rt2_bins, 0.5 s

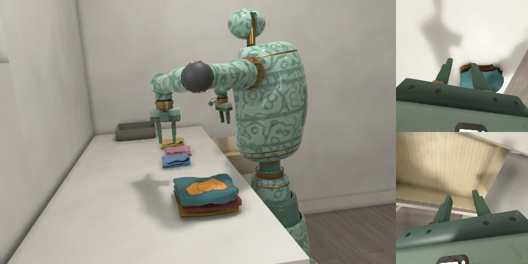R 286 -536 883, -7 -10 -99, 76 -65 2, 45. L 368 316 980, 0 0 -100, -97 -23 0, 41. Base. Camera -66 1510 1282, 25 -94 -22, -97 -24 -6

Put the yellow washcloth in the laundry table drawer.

0 139 139 138 144 120 136 151 128 128 128 128 128 128 160 128 128 128
